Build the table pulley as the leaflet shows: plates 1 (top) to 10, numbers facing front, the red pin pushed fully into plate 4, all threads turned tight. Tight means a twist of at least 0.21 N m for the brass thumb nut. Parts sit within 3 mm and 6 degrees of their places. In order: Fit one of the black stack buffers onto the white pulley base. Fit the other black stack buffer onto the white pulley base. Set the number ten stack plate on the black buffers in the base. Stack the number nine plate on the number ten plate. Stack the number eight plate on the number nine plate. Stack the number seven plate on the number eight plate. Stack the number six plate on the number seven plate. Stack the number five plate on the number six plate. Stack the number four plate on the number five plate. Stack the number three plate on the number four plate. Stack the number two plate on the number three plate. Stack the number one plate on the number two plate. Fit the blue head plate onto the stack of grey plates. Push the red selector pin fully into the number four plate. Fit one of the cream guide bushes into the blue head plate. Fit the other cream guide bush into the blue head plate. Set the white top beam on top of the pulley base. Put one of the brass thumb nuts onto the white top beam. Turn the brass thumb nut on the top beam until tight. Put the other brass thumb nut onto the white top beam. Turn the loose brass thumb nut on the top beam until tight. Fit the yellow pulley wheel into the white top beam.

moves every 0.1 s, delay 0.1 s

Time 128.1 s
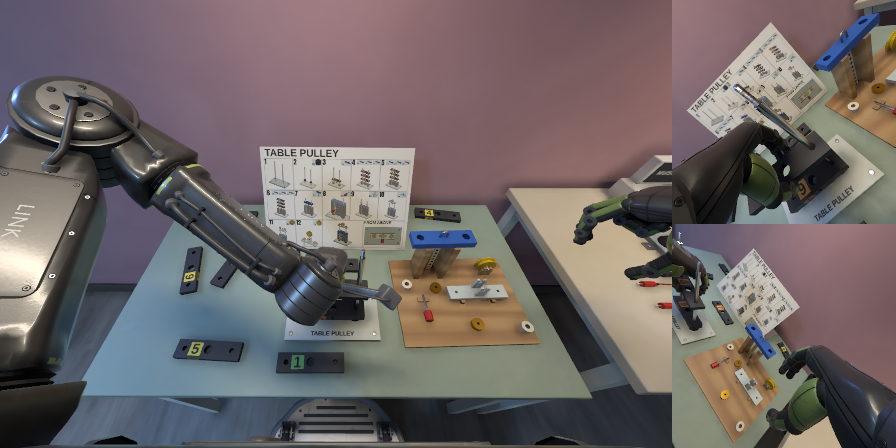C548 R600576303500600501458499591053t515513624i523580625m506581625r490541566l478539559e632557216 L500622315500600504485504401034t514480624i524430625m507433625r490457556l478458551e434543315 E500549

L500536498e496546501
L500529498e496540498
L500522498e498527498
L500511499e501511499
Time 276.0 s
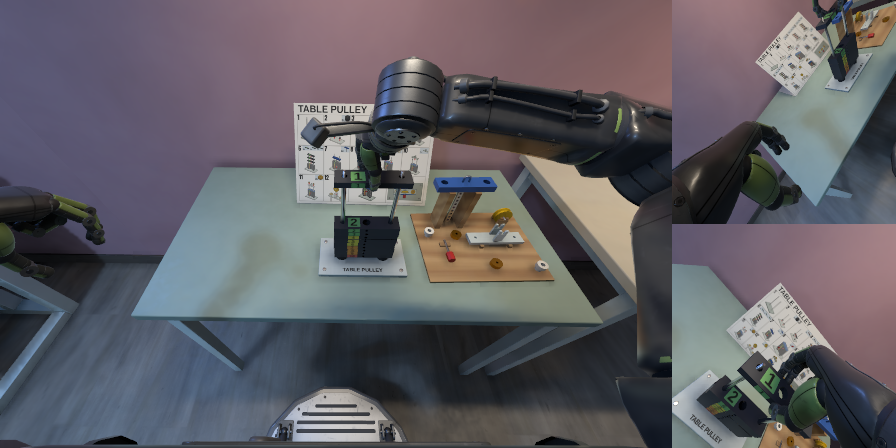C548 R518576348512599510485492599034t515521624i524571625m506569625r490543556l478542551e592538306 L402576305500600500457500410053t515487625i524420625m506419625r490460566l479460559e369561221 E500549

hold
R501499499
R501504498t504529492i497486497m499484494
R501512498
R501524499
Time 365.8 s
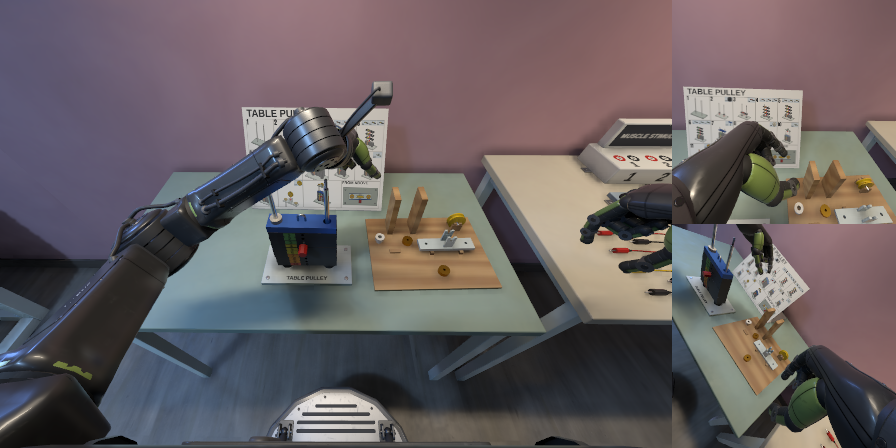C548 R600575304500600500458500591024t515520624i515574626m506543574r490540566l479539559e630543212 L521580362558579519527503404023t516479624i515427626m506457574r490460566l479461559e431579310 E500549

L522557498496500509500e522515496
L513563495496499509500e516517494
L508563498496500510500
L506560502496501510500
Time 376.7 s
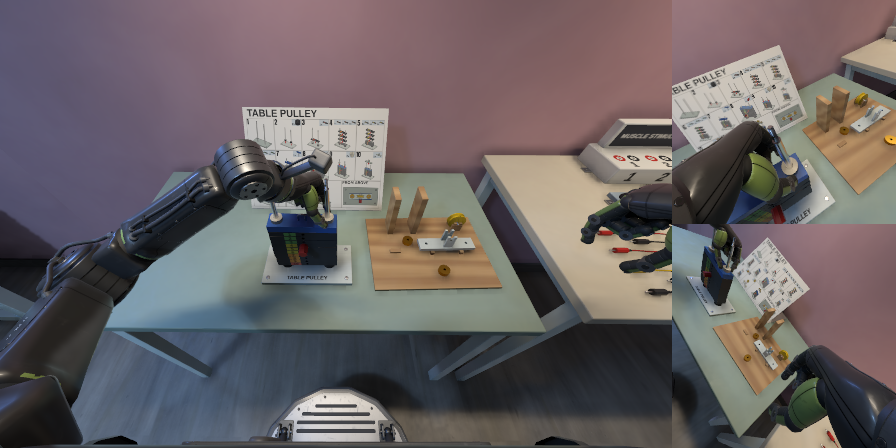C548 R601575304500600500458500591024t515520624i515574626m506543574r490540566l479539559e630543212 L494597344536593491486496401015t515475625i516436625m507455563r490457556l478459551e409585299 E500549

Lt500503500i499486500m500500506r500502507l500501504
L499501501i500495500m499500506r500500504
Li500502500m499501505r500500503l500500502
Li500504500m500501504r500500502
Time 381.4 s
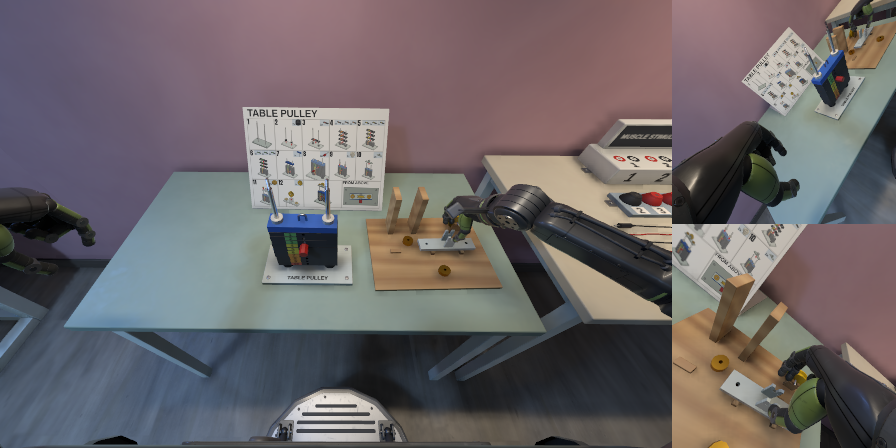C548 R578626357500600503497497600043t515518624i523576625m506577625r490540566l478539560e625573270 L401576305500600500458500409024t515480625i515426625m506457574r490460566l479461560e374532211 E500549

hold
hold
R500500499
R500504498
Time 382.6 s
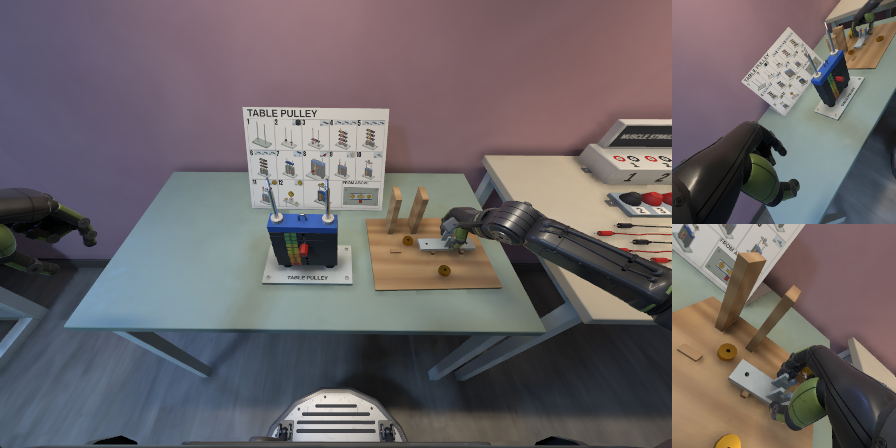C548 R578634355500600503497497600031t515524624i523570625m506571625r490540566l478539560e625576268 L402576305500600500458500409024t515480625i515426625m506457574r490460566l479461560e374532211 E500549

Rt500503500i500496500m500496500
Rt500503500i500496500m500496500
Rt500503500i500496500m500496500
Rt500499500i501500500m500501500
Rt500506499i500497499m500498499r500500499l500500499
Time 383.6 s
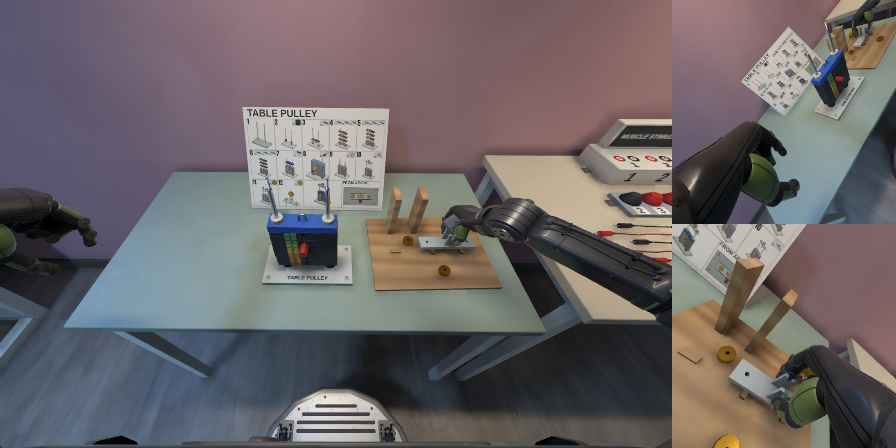C548 R577630355500600503497497600023t515528624i523566625m507566625r490540562l479539556e625574268 L402576305500600500458500409024t515480625i515426625m506457574r490460566l479461560e374532211 E500549

R487455491r500500497
R481449487r500500497l500500498
R476446484
R475444483500501500500
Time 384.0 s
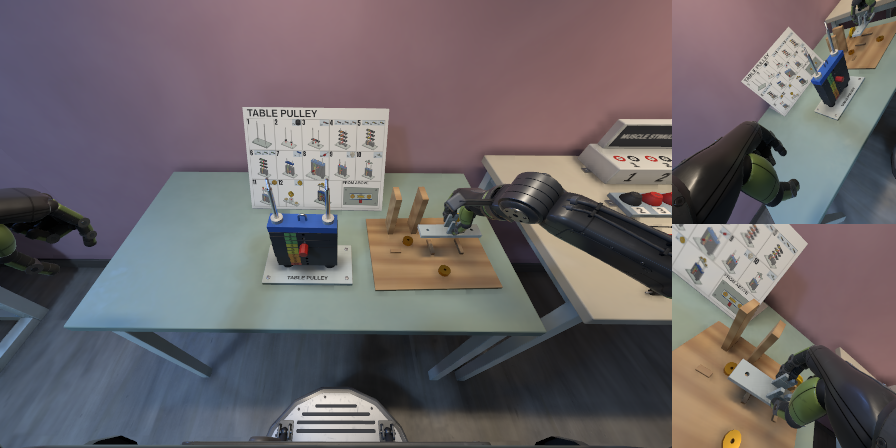C548 R571612351500600504497496600023t515528624i524566625m506566625r490540559l479539554e626569269 L402576305500600500458500409024t515480625i515426625m506457574r490460566l479461560e374532211 E500549

R474445482r500501498l500501498
R474445482499501500500
R475445483e487481526
R475444483499501501500r499501499l500501499e486479527
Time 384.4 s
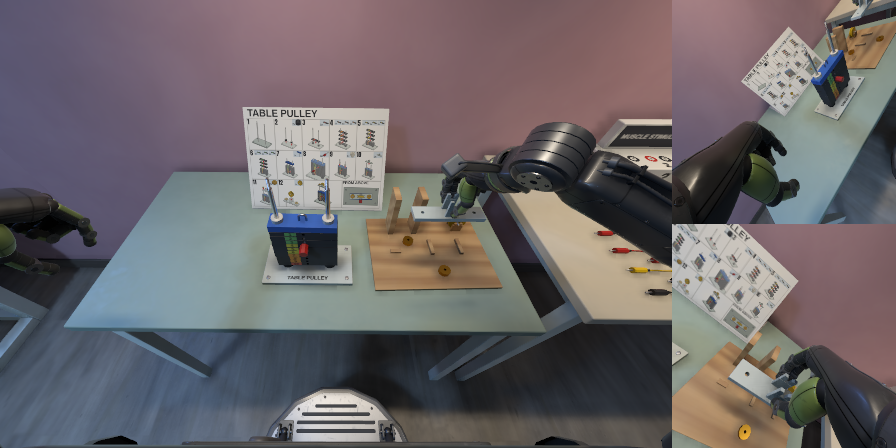C548 R559586342501600504499496600023t515528624i524566625m506566625r491540557l479540552e622562279 L402576305500600500458500409024t515480625i515426625m506457574r490460566l479461560e374532211 E500549

R474443483e481476530
R474444483e480468528 Le500500500
R476446483500501500500t501518495r500502499l500501500e482457521
R478451485e485450512
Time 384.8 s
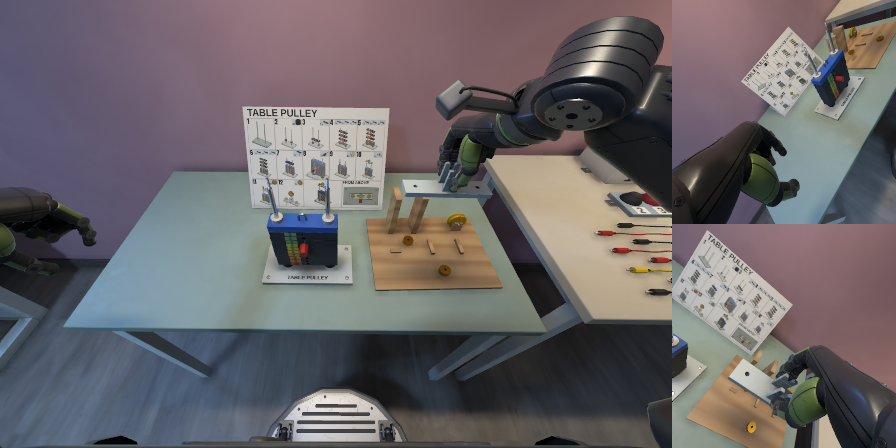C548 R548562335500600504500496600023t515528624i524566625m506566625r490541557l478541551e615548290 L402576305500600500458500409024t515480625i515426625m506457574r490460566l479461560e374532211 E500549

R484464488e490459504
R490476492e494472500
R496489497e498487499
R500496500e500495499
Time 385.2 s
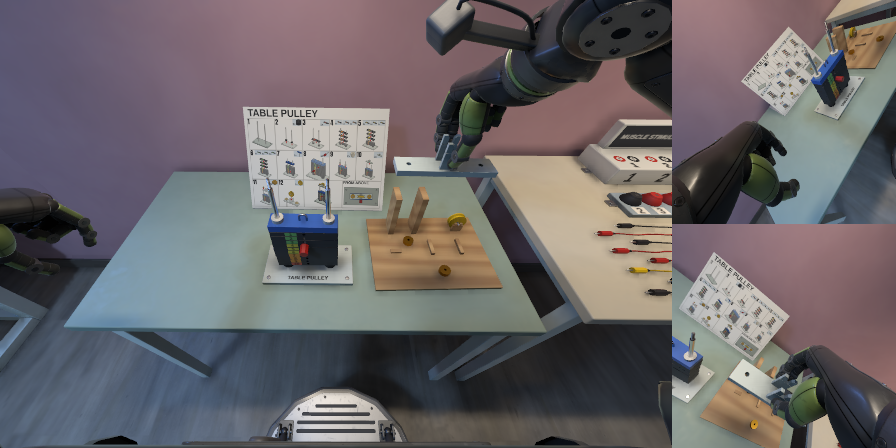C548 R543551332501600504500496600023t515528624i524566625m506566625r490543556l478542551e612535291 L402576305500600500458500409024t515480625i515426625m506457574r490460566l479461560e374532211 E500549

hold
hold
hold
hold
B501503500
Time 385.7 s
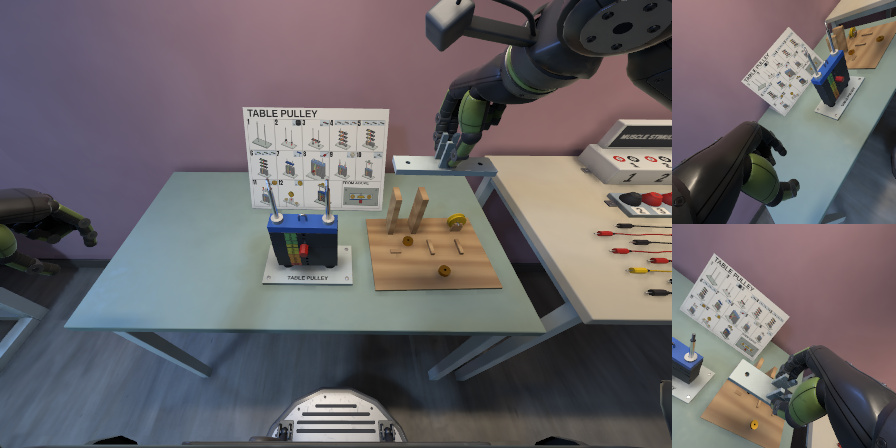C548 R543551332500600503500497600023t515528624i524566625m506566625r490543556l478542551e612535291 L402576305500600500458500409024t515480625i515426625m506457574r490460566l479461560e374532211 E500549

B502511500
B504523500
B507536500
B509545501
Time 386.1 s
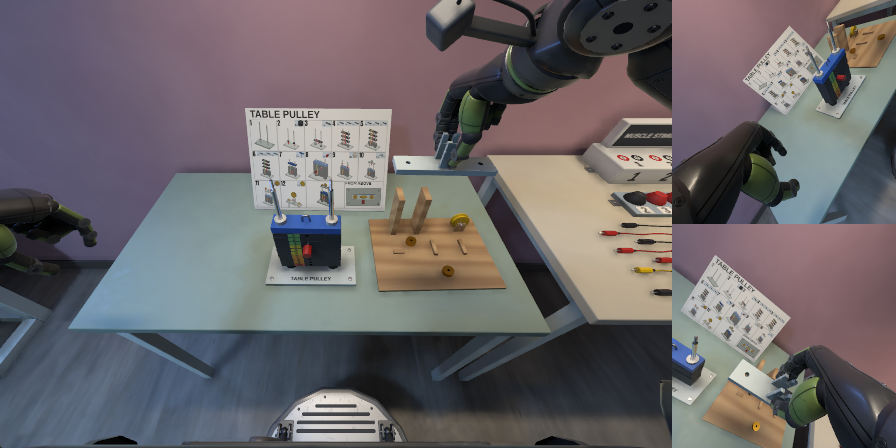C548 R542552332500600504500496600023t515528624i524566625m506566625r490543556l478542551e607535292 L401575305500600500458500409024t515480625i515426625m506457574r490460566l479461560e370532212 E500549

B510552501
B510556501
B511557501
B510555501
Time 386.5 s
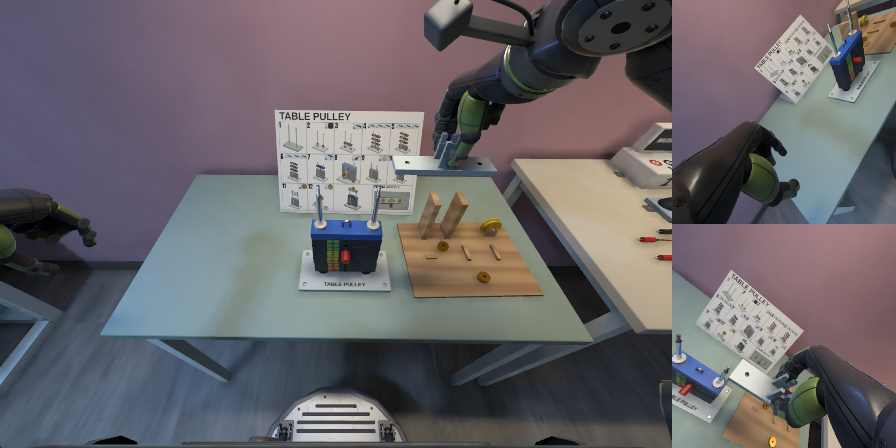C548 R543551332500600503500497600023t515528624i524566625m506566625r490543556l478542551e609535291 L402576305500600500458500409024t515480625i515426625m506457574r490460566l479461560e371532211 E500549

B509550500
B508542500
B507532500
B504521501
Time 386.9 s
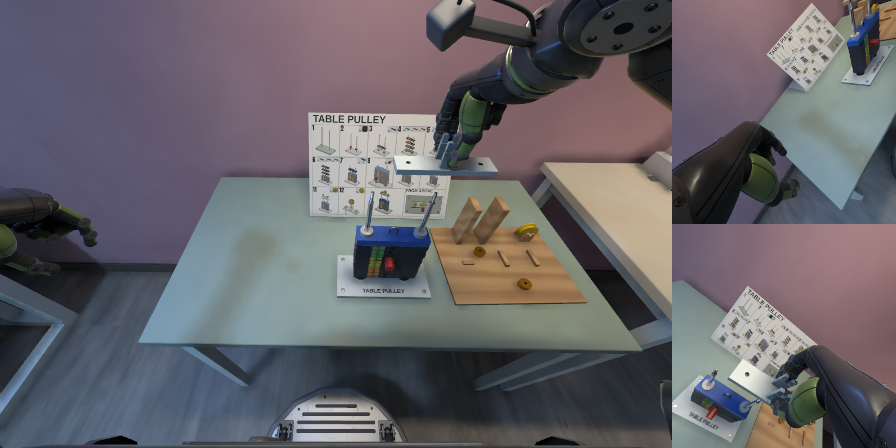C548 R543551332501600503500497600023t515528624i524566625m506566625r490543556l478542551e612535291 L402576305501600500458500409024t515480625i515426625m506457574r490460566l479461560e374532211 E500549

B501509500
hold
hold
hold
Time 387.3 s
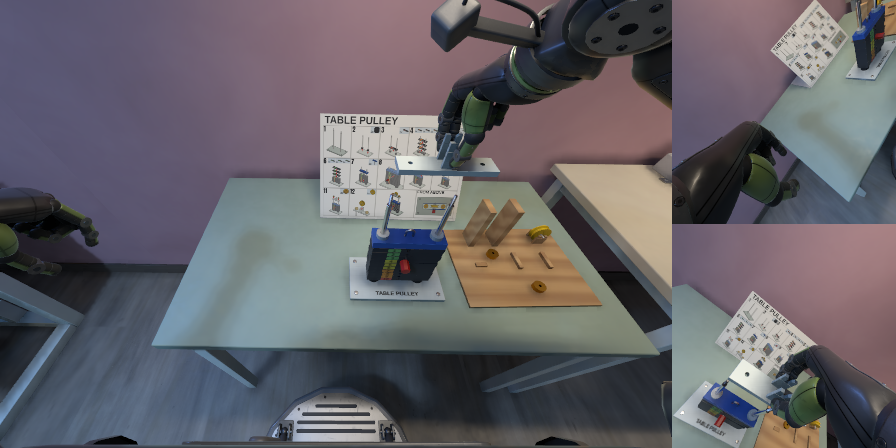C548 R544551332500600503500497600023t515528624i524566625m506566625r490543556l478542551e613535290 L402576305500600500457500409024t515480625i515426625m506457574r490460566l479461560e375532211 E500549

hold
hold
hold
hold
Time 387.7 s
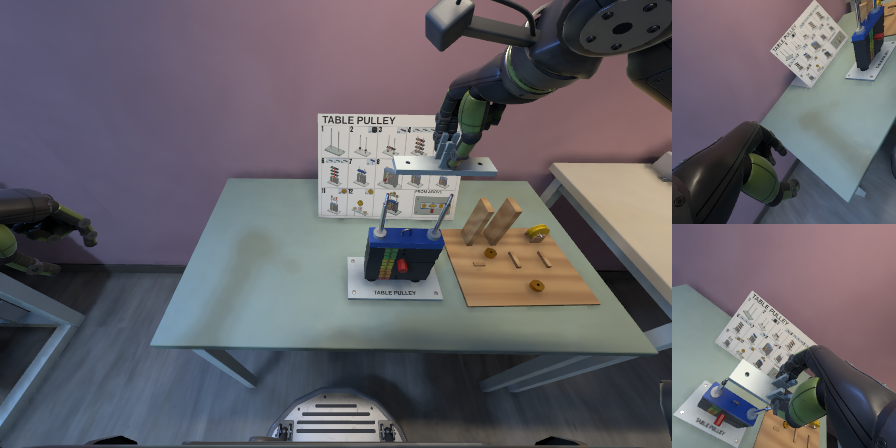C548 R543551332500600503500497600023t515528624i524566625m506566625r490543556l478542551e612535291 L402576305501600500458500409024t515480625i515426625m506457574r490460566l479461560e374532211 E500549

hold
R503504500
R504510500
R505517501
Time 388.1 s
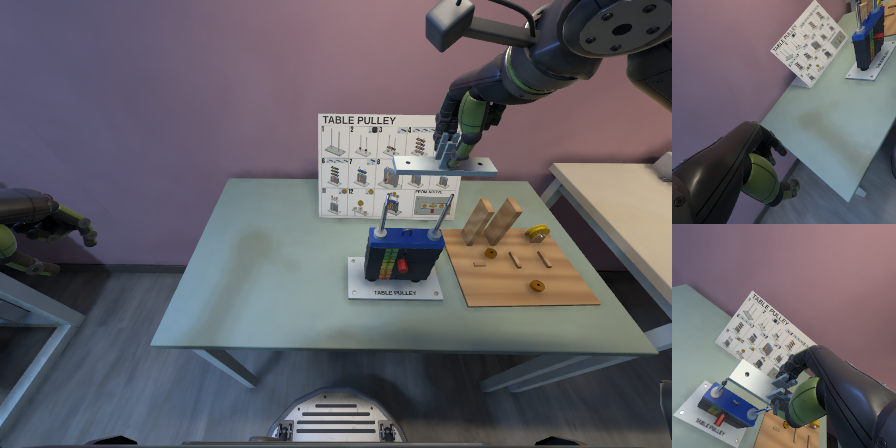C548 R543552332500600503500497600023t515528624i524566625m506566625r490543556l478542551e612535291 L402576305500600500458500409024t515480625i515426625m506457574r490460566l479461560e374532211 E500549

R505520501
R504516501
R502510500
R501504500
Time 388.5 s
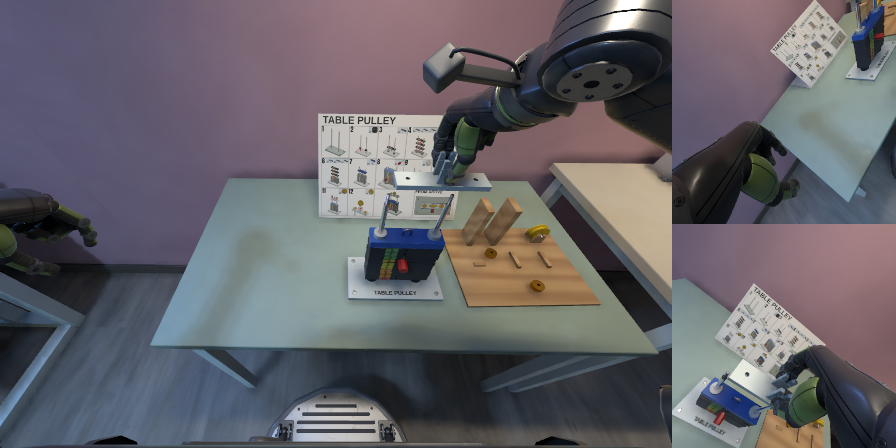C548 R544560332500600503500497600023t515528624i524566625m506566625r490543556l478542551e615540289 L402576305500600500458500409024t515480625i515426625m506457574r490460566l479461560e374532211 E500549

hold
hold
R496500500
R491502500500501500500
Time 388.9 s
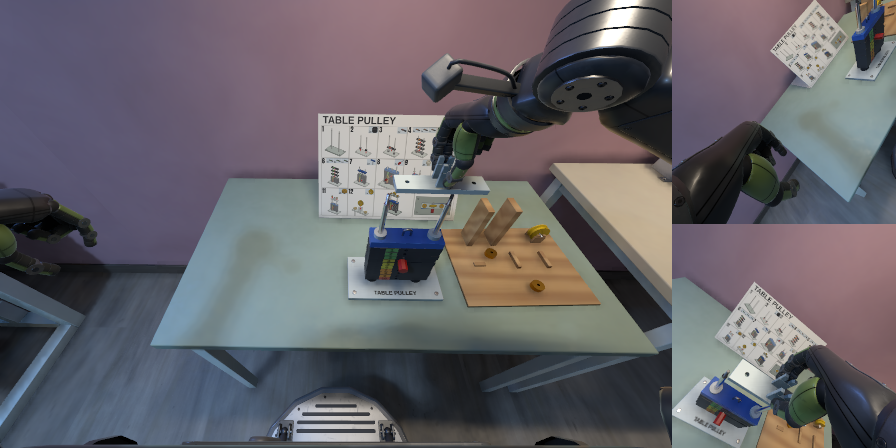C548 R544561332500600503500497600023t515528624i524566625m506566625r490543556l478542551e614541289 L402576305500600500458500409024t515480625i515426625m506457574r490460566l479461560e374532211 E500549

R487503499
R485504499
R489505500
R495504500
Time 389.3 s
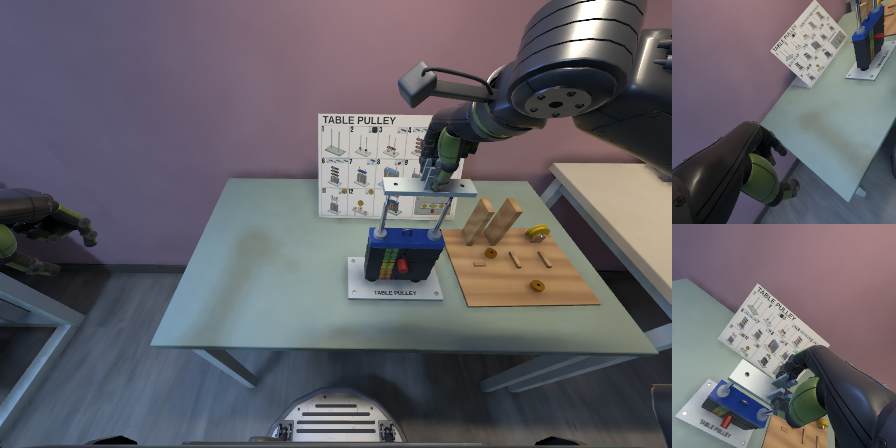C548 R538563332501600503501497600023t515528624i524566625m506566625r490543556l478542551e610540294 L402576305500600500458500409024t515480625i515426625m506457574r490460566l479461560e374532211 E500549

hold
R501500499500500500500
hold
hold
hold
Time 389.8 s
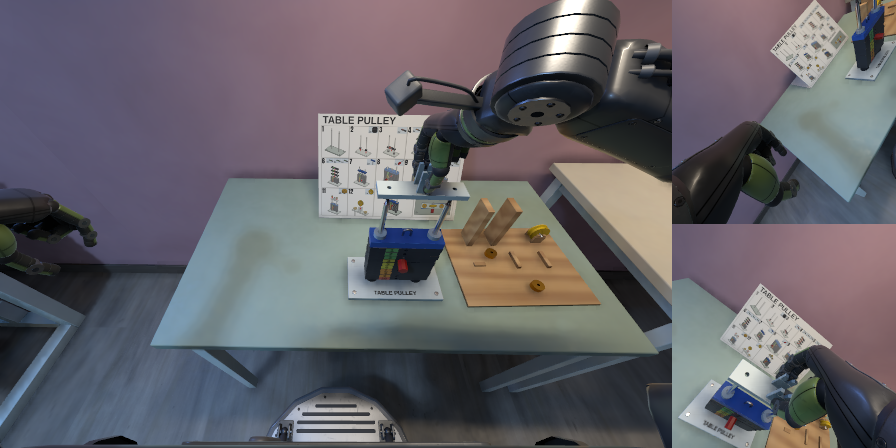C548 R538564332501600503501497600023t515528624i524566625m506566625r490543556l478542551e610541294 L402576305500600500458500409024t515480625i515426625m506457574r490460566l479461560e374532211 E500549

hold
R502499500
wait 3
R501498499500500499500
hold
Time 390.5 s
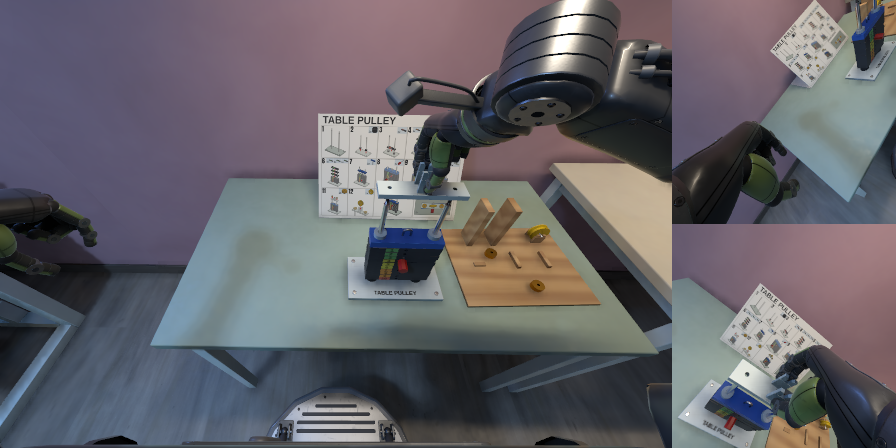C548 R538564332501600503501497600023t515528624i524566625m506566625r490543556l478542551e610541294 L402576305500600500458500409024t515480625i515426625m506457574r490460566l479461560e374532211 E500549

R501500500
R501503500
R502504500
R502504499
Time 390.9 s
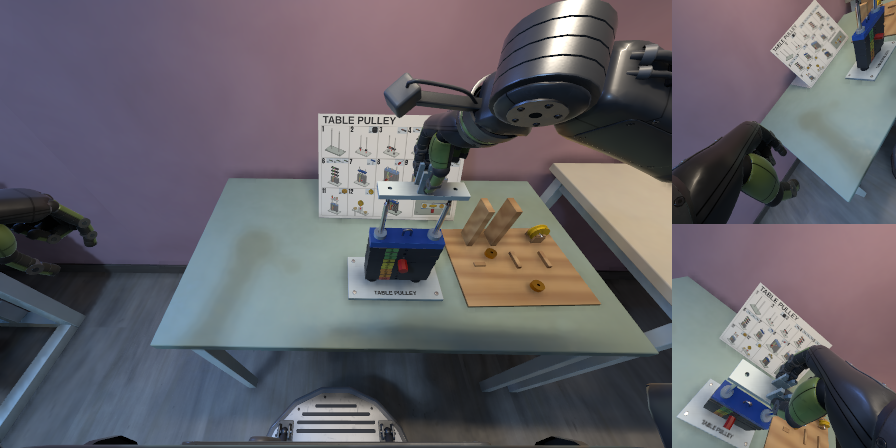C548 R538565332502600503501497600023t515528624i524566625m506566625r490543556l478542551e610541294 L402576305500600500458500409024t515480625i515426625m506457574r490460566l479461560e374532211 E500549

hold
hold
hold
R500501500
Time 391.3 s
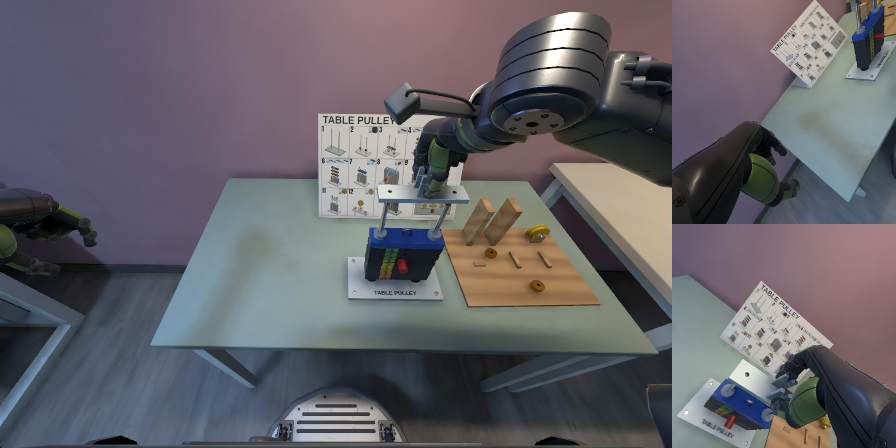C548 R538566332502600503501497600023t515528624i524566625m506566625r490543556l478542551e610542294 L402576305500600500458500409024t515480625i515426625m506457574r490460566l479461560e374532211 E500549

R500504500
R500508499
R501509499
R501508499
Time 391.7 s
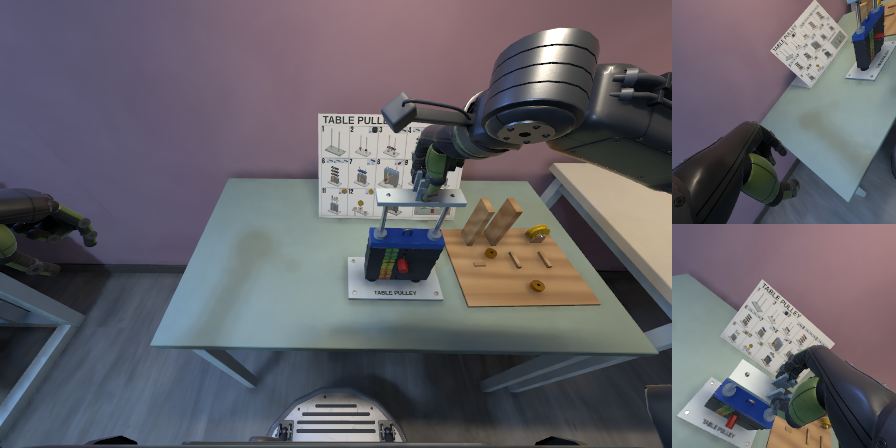C548 R538569332502600503501497600023t515528624i524566625m506566625r490543556l478542551e610543294 L402576305500600500458500409024t515480625i515426625m506457574r490460566l479461560e374532211 E500549

R500506500
R500503500
Rt503518494m500491496
hold
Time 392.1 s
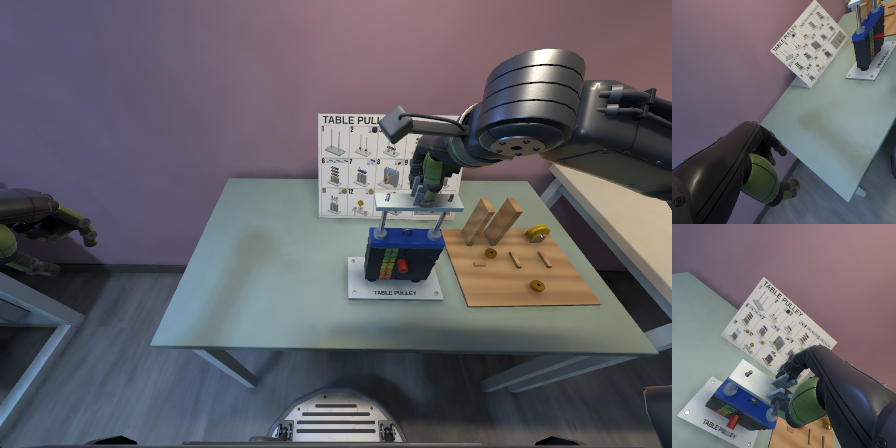C548 R538571332502600503501497600023t515528624i524565625m506565625r490543556l478542551e610544294 L402576305500600500458500409024t515480625i515426625m506457574r490460566l479461560e374532211 E500549

hold
Rt501509498i499495499m500495498
Rt499500500i499500500m499500500
Rt500498500i500502500m500502500
R501500499t500496500i500504500m500504500
Rt500494500i501507500m500508500r500499502l500499501
Rt500494500i500507500r500497503l500500503
Ri500504500r500498506l500499503
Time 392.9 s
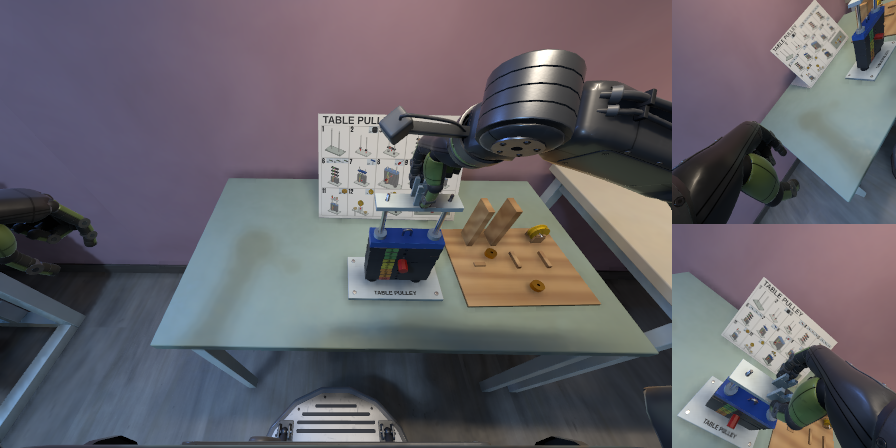C548 R538571332502600503501497600034t515522624i524571625m506572625r490542557l478541552e611544294 L402576305500600500458500409024t515480625i515426625m506457574r490460566l479461560e374532211 E500549

Rl501498506
Rr500500503
Rr500500502l500500503
Rr500500502l500500502
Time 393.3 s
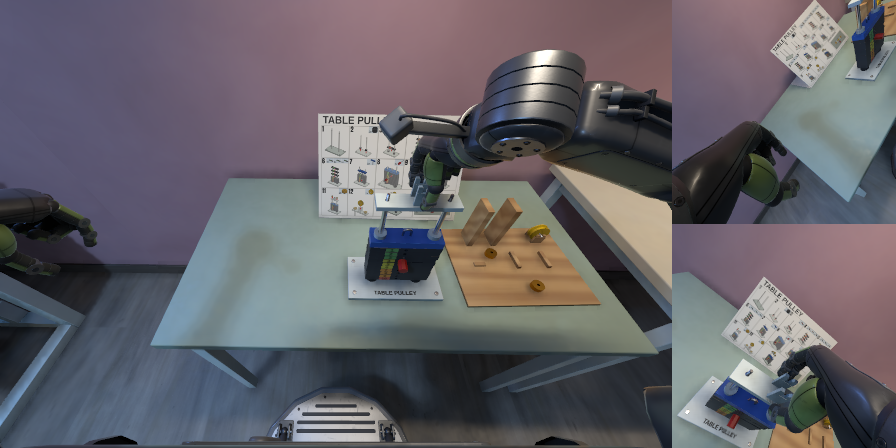C548 R538571332502600503501497600040t515519624i524574625m506575625r490540563l478539558e611544294 L402576305500600500458500409024t515480625i515426625m506457574r490460566l479461560e374532211 E500549

Rr500500502
Rr500500502
R501489500r500500502
R501471500e495483501
R512467500500505500500t500499500i500501500m500501500e502475493
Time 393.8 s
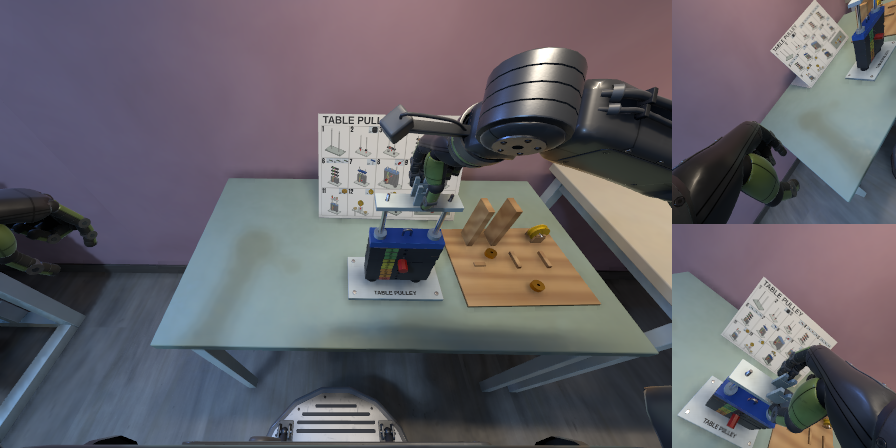C548 R538568332502600503501497600040t515519624i524574625m506575625r490540565l478539559e610541294 L402576305500600500458500409024t515480625i515426625m506457574r490460566l479461560e374532211 E500549

R532479499499512500500e515480480
R546498500499519500500e522494475
R551513503500525501500e521500475
R550523506500528501500e518504478
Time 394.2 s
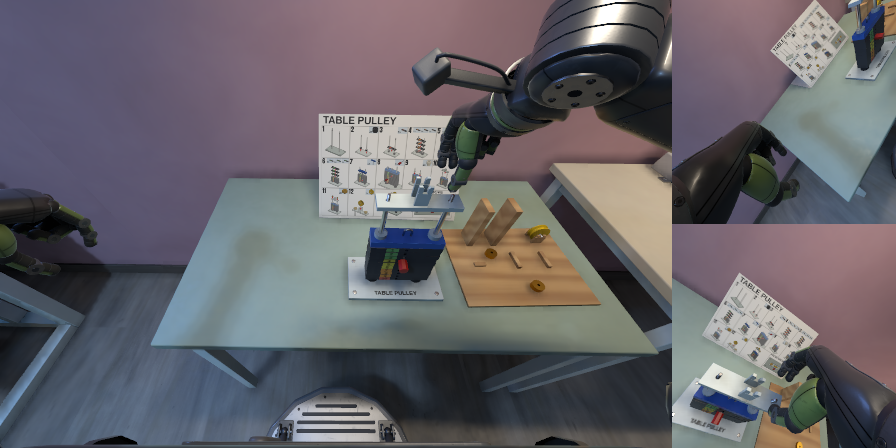C548 R549561332502600502518498598042t515518624i524575625m506576625r490540566l478539559e616536287 L402576305501600500458500409024t515480625i515426625m506457574r490460566l479461560e374532211 E500549

R548527508499529500500
R544532509499528500500
R541537511500528500500
R540542512500529500500
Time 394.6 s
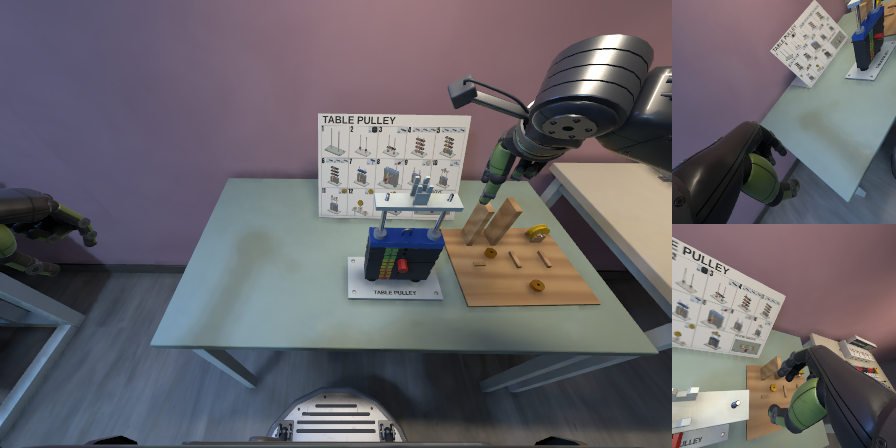C548 R572575336502600500561499579042t515518624i524575625m506576625r490540566l478539559e623543279 L402576305500600500458500409024t515480625i515426625m506457574r490460566l479461560e374532211 E500549

R539542512500528501500
R538541512500528501500
R538541512500528500500e500512501
R538541513500528500500
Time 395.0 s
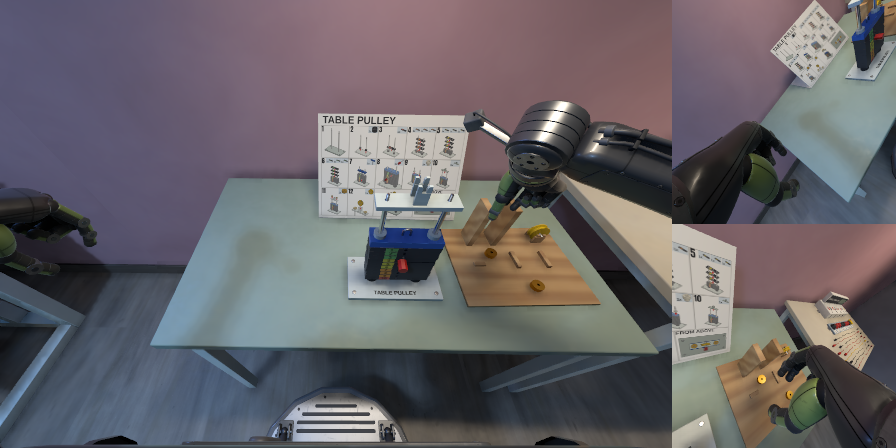C548 R586591340500600500586500551042t515518624i524575625m506576625r490540566l478539559e624548278 L402576305500600500458500409024t515480625i515426625m506457574r490460566l479461560e374532211 E500549

R538540516501528500500
R535539516501526500500
R530539513500522500500
R520534509500515500500
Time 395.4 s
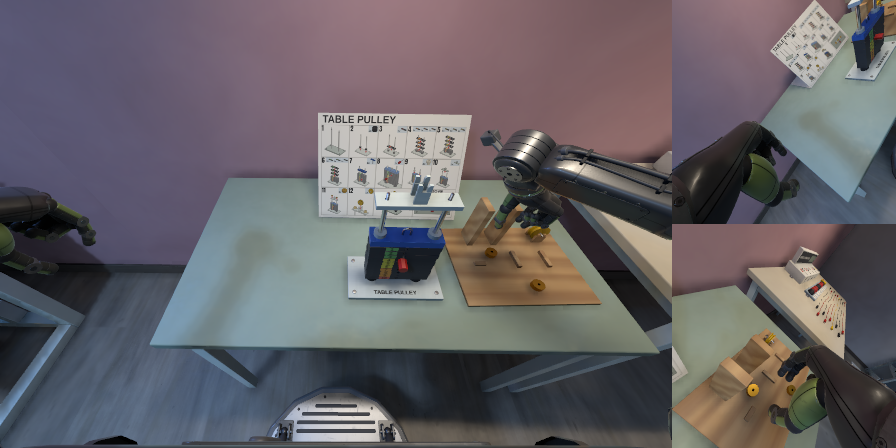C548 R602609346500600500599500512042t515518624i524575625m506576625r490540566l478539559e622554281 L402575305500600500458500409024t515480625i515426625m506457574r490460566l479461560e374532211 E500549

R509527504
R501517501501501500500
R499507499
hold
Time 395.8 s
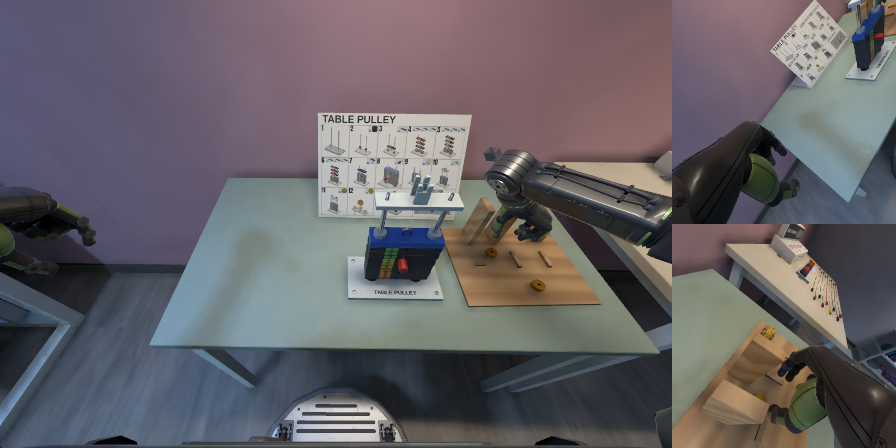C548 R607621349500600500600500499042t515518624i524575625m506576625r490540566l478539559e620559283 L402575305500600500458500409024t515480625i515426625m506457574r490460566l479461560e374532211 E500549

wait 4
R500499500
hold
hold
R500504500500498500500
R499510499500496500500
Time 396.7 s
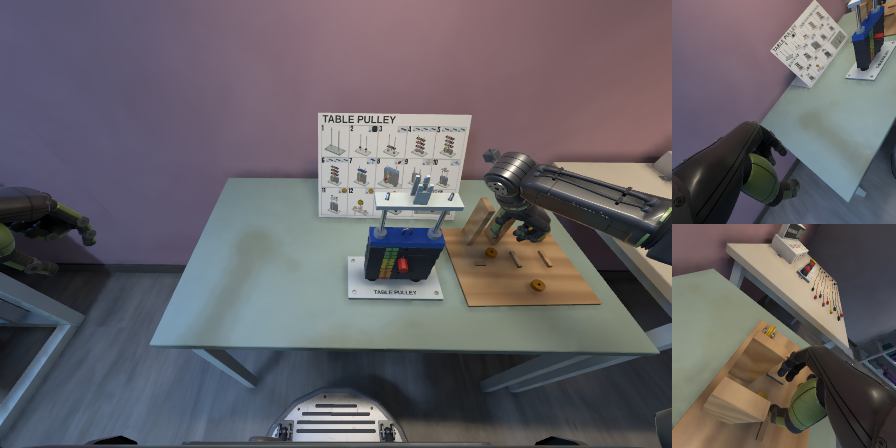C548 R607621349500600500600500499042t515518624i524575625m506576625r490540566l478539559e620559283 L402575305500600500458500409024t515480625i515426625m506457574r490460566l479461560e374532211 E500549

R499517499500494500500e501501498
R499521499500493500500
R499523499500492500500
R499524499500492500500
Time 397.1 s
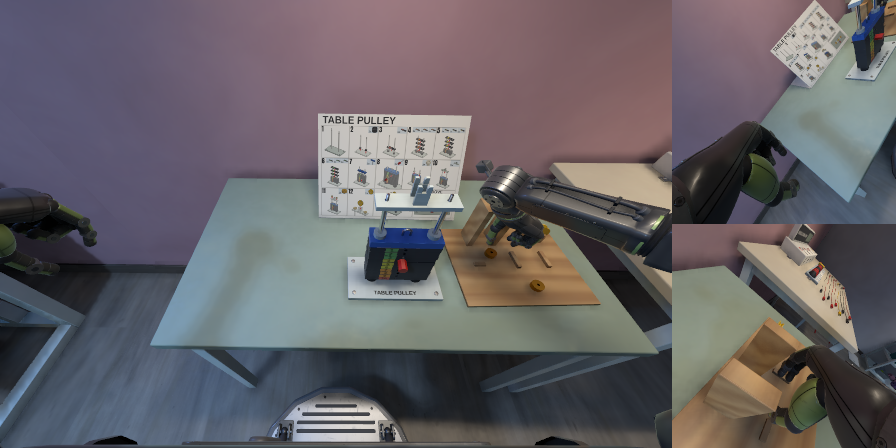C548 R607630348500600500600500509042t515518624i524575625m506576625r490540566l478539559e620562283 L402576305500600500458500409024t515480625i515426625m506457574r490460566l479461560e374532211 E500549

R499522499500493500500
R500519499500496500500t500504500i500496500m500496500
R500514500
R500509500i500496500m500496500
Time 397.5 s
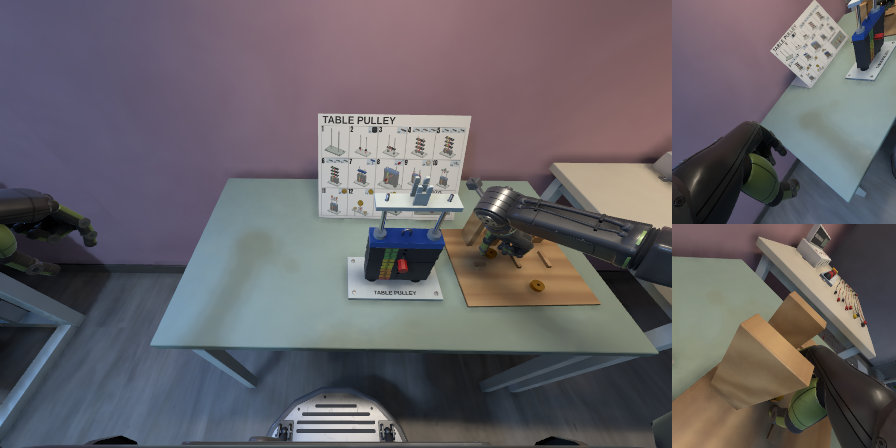C548 R606639348500600500599500517039t515520624i524573625m506574625r490540566l478539559e619565282 L402576305500600500458500409024t515480625i515426625m506457574r490460566l479461560e374532211 E500549

Rt500503500i500496500m500496500
Rt500503500i500496500m500496500
Ri500496500m500496500
Rt500503500i500496500m500496500
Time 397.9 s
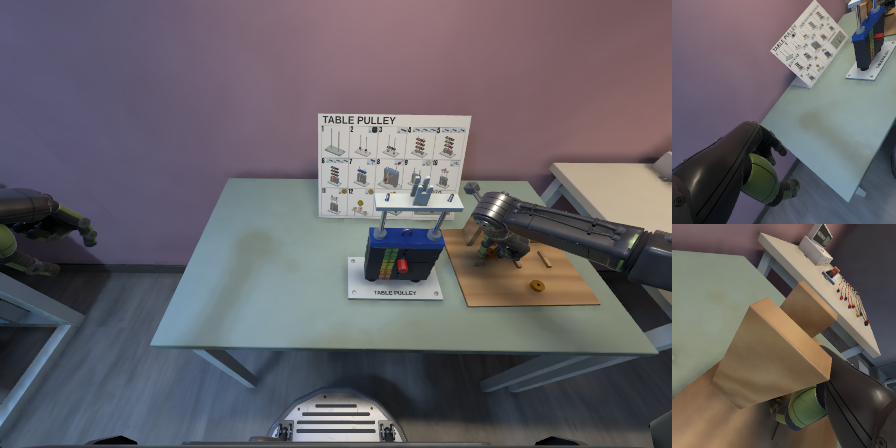C548 R606641348500600500599500517030t515524624i524568625m506569625r490540566l478539559e619565283 L402576305500600500458500409024t515480625i515426625m506457574r490460566l479461560e374532211 E500549

Rt500503500i500496500m500496500
Rt500503500i500496500m500496500
Rt500503500i500496500m500496500
Rt500498500i500501500m500496500
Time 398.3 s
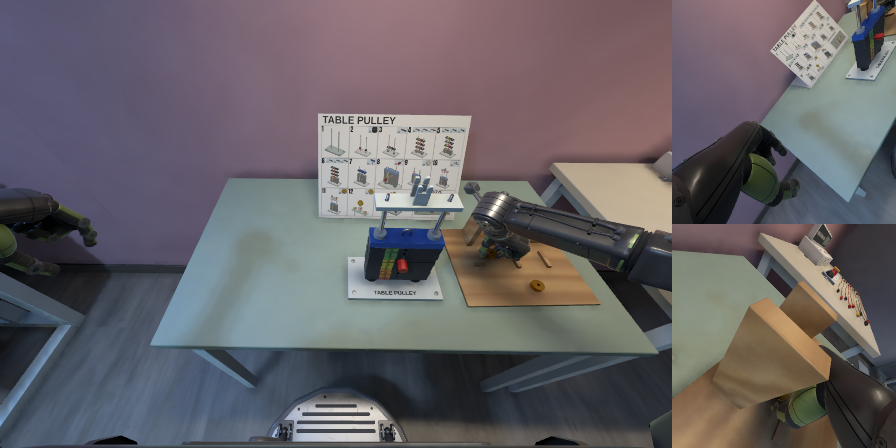C548 R606641348500600500599500517024t515526624i524565625m506565625r490540566l478539559e619565283 L402576305500600500458500409024t515480625i515426625m506457574r490460566l479461560e374532211 E500549

Rm500496500
R500495500t500502500i500498500m501500500
R500488499500499500500t501507499i499495499m500499499r500500499
R498477496501495500500t501509499m500499499r500500497l501500497
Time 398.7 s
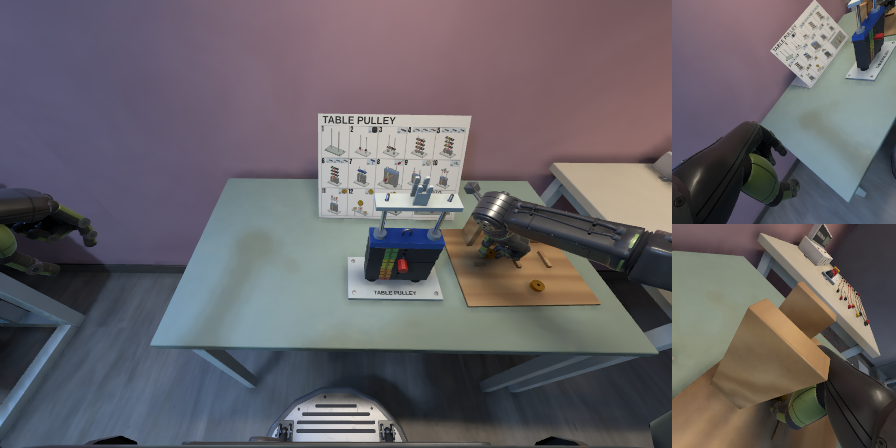C548 R606639348500600500599500517023t515525624i524564626m506562625r490540566l478539559e620565282 L402576305500600500458500409024t515480625i515426625m506457574r490460566l479461560e374532211 E500549

R494467491501490500500
R488459484500482500500i500495499m500498500r500500497
R484455480500475500500t500508498i499494498m500497499r500500497l500500498e519479471
R481456481500471500500t501509498i499493498m500496499l500500498e516480472
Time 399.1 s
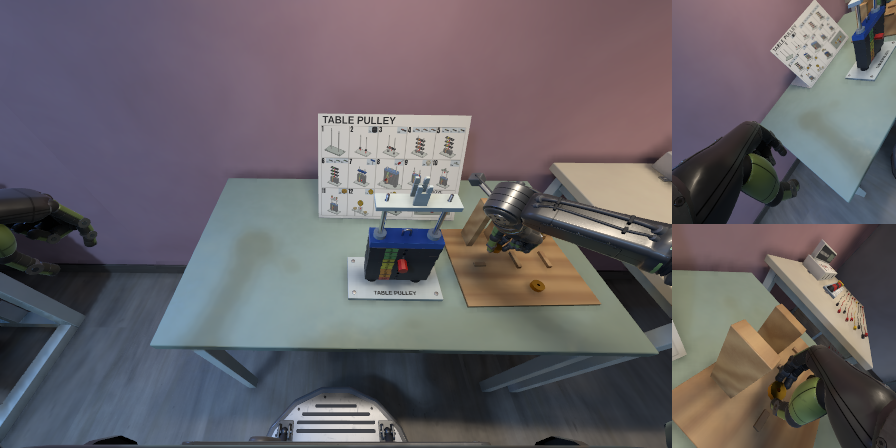C548 R603625343500600500593500537021t515527624i524564626m506561625r490540562l479539556e626558273 L402576305500600500458500409024t515480625i515426625m506457574r490460566l479461560e374532211 E500549

R479459485499470500500t501511497i499492498m500496498r500500497l500501498
R478461491499469500500t502512497m500496498r500500497l501501498
R477462496500469500500t502514497i499492498m500495498l501501498
R477462498500469500500r500501498l500501498
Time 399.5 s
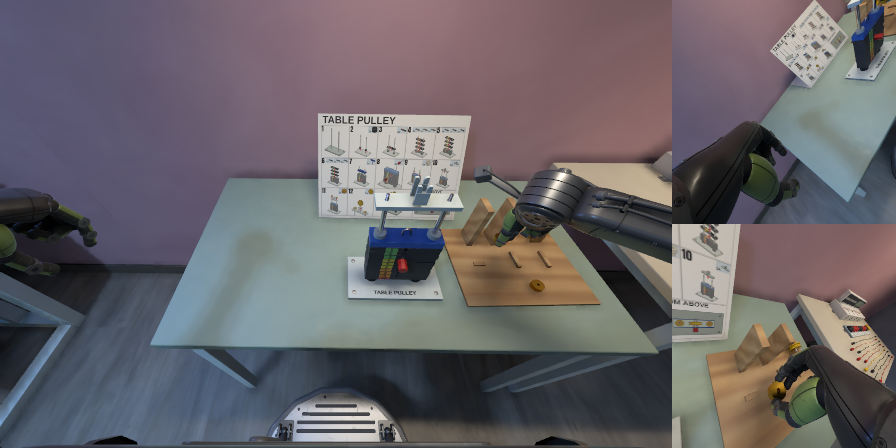C548 R593607338500600500567500574020t515527624i524563626m506561624r490540559l479540554e631552263 L402576305500600500458500409024t515480625i515426625m506457574r490460566l479461560e374532211 E500549

R477463498500469500500i498491497r500501498
R477463497500469500500t502513496l500501498
R478463497500470500500
R478463497500470500500r499501499
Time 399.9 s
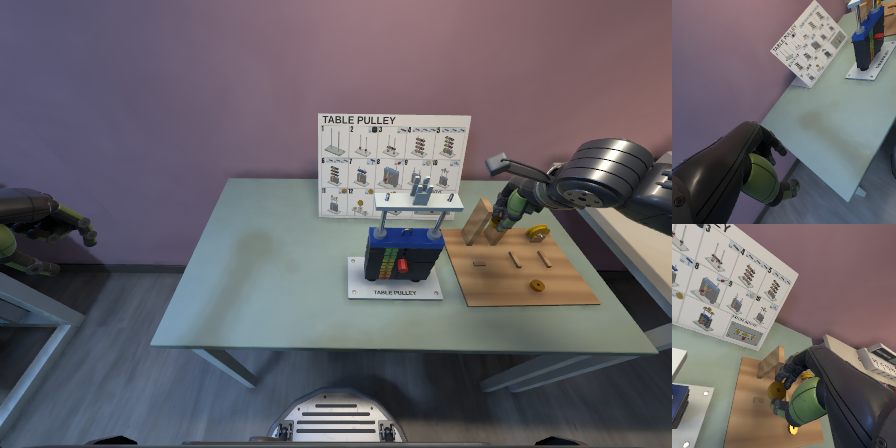C548 R583591337500600500527500596019t515527624i524563625m507560625r490541557l479542551e632549259 L402576305500600500458500409024t515480625i515426625m506457574r490460566l479461560e374532211 E500549

R477463498500469500500
R477464498500469500500e498491504
R475465498500469500500r500502499e497489508
R472468498500469500500e494488514
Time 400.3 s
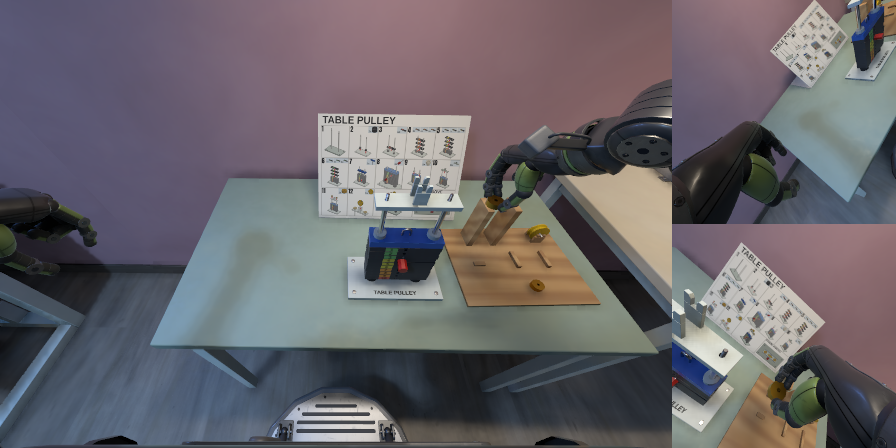C548 R573575336500600501482499598019t515527624i524563625m507560625r490542556l478542551e631545261 L402576305500600500458500409024t515480625i515426625m506457574r490460566l479461560e374532211 E500549

R469473498499470500500
R469481498500472500500
R472488499500477500500
R482496500500485501500
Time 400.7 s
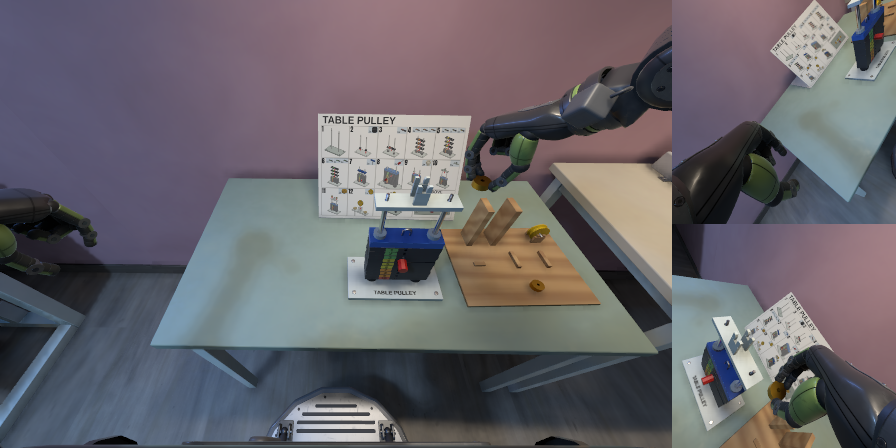C548 R560565335500600501442500581019t515527624i524563625m507560625r490543556l479542551e628542269 L402576305500600500458500409024t515480625i515426625m506457574r490460566l479461560e374532211 E500549

R492501500500493501500
R498502499
R500501499500499500500
hold
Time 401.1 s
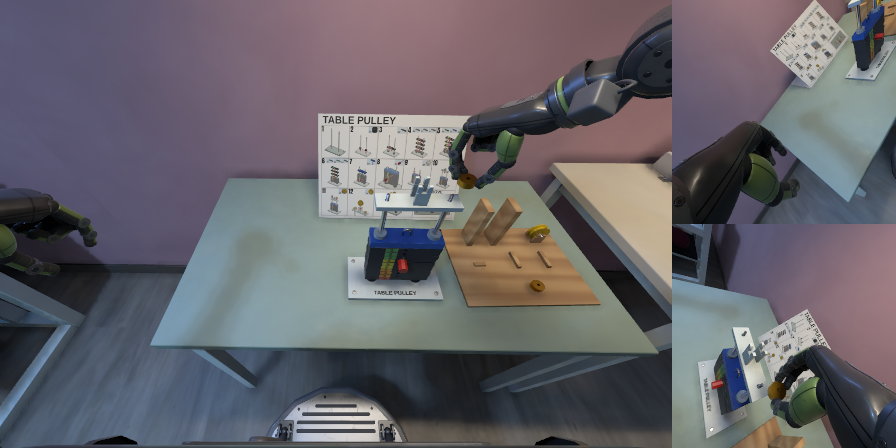C548 R556565335500600500434500575019t515527624i524563625m507560625r490543556l479542551e627542270 L402576305500600500458500409024t515480625i515426625m506457574r490460566l479461560e374532211 E500549

hold
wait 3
R501500501
hold
hold
